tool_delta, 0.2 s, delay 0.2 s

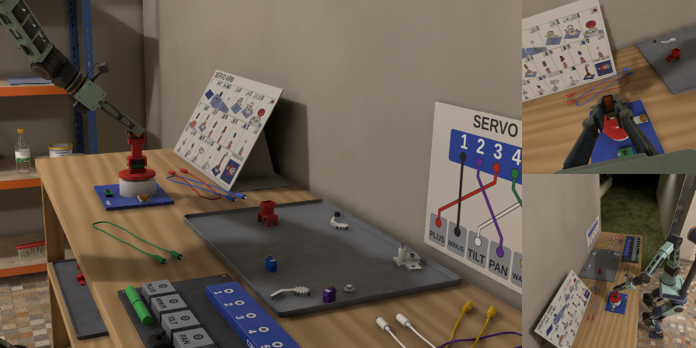R -339 346 1790, 71 65 28, 37 -1 -93, 19. Base. Camera 540, 0 25 97, 100 -1 0

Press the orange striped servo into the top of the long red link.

R491500509500500500481 B500500500
